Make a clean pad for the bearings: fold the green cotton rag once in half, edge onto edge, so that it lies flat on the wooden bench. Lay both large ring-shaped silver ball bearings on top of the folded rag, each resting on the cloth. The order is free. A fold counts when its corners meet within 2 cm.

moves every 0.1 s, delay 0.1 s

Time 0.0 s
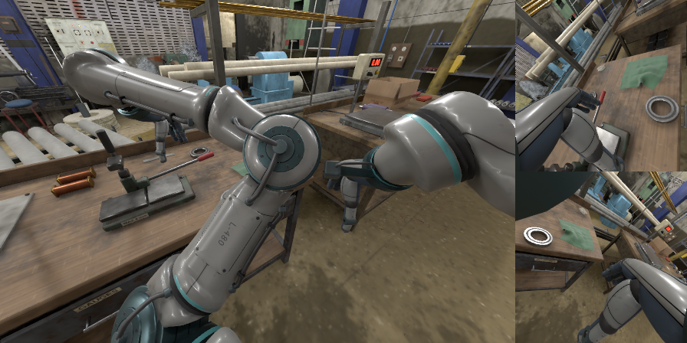C536 R546569311501600500511500599093t515490622i521603619m504605623r487605619l472601598e592530214 L443559357500600501488501401093t515510622i521397619m504395623r487394619l472398598e511531298

hold
Lm500501500
Li498500500m500515501r500508502l500502501
Li496500500m500539494r500536501l501519507
Li495500500m501558477r501558485l504543503
Lm502552466r503561465l508561482
Lm502530470r504539462l509549468
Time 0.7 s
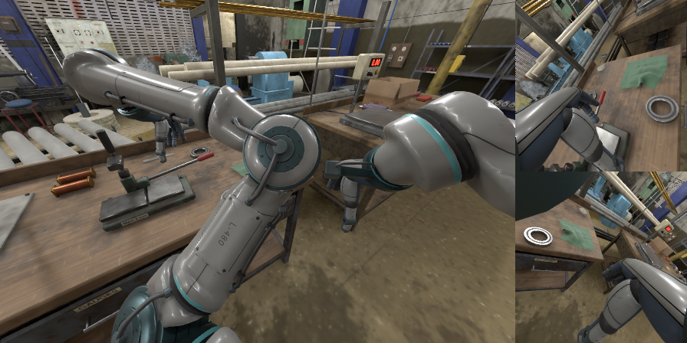C536 R546569311501600500511500599093t515490622i521603619m504605623r487605619l472601598e592530214 L443559357500600501488501401075t515510622i517397619m505444611r487441615l474429605e511531298

Li499500500r503517472l506526473
Lm501503493r501503489l503508484
Lt500499500i500501500r500502494l502502493
R503500498 L503502502500502500500t500488500i499511503r500501496
R508500496500501501500 L507506505500504500500t500488500
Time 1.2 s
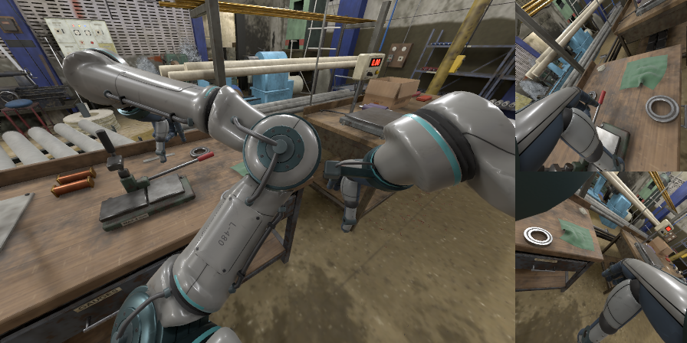C536 R546569311501600500511500599093t515490622i521603619m504605623r487605619l472601598e592530214 L443559357500600501488501401063t515509622i516398619m506464587r491468580l481468572e511531298

R518499492501503503500 L515512510500508500500t500489500
R529498486501504505500 L524518516500513500500t500488500i500510502
R538498481501505506500 L530522520500516500500t500489500i500511502
R543498479501507506500 L533524521500517500500t500490500i500512501
R545497478502507507500 L533525522500518500500t500494500i500512501
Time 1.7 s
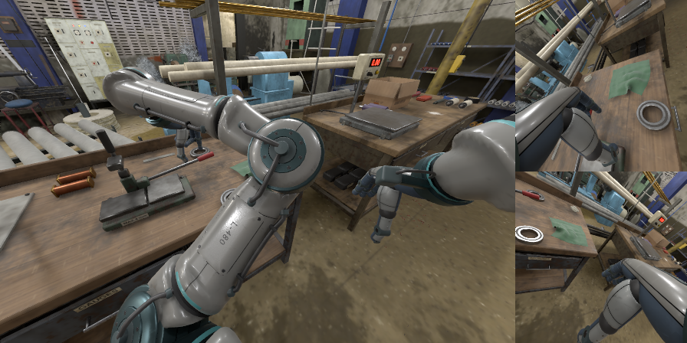C536 R560568304493600502518500598093t515490622i521603619m504605623r487605619l472601598e599534204 L454568365500600500467500406035t515490622i515415623m507464587r491469579l482468571e513532298

R545497478502506507500 L532525522500518500500t500495500i500504500
R543498479501506506500 L532525521501517500500t500496500i500502500
R539498481500506506500 L533526522501518499500t500495500i500498500
R530498486500505504500 L533525522500518499500t500500499
R519498491501503502500 L532525523500518500500t500499500i500500499
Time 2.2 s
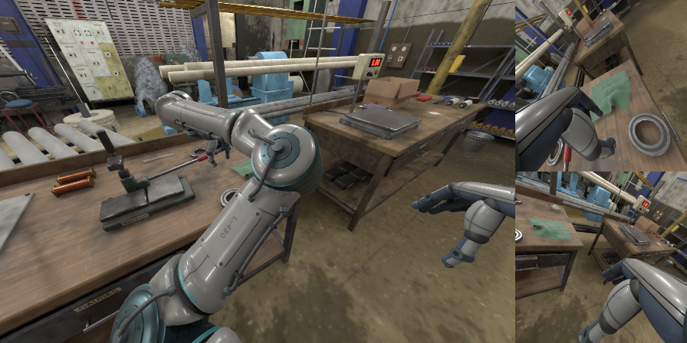C536 R582566293481598506530500595093t515490622i521603619m504605623r487605619l472601598e606544187 L472582377500600500437500423024t515482622i515422623m507464587r491469579l482468571e514536301

R509499495 L532525523500518500500t500499500i500499500e500512514
R503500499 L532525522500517500500t500498500i500501500
L532526522500517499500t500498499i500505500
L532525522501518499500t501485496i502520497m500501497r500501496l501500497
L532525522501518500500t500499500i500500499m499500500r500500499l501500500
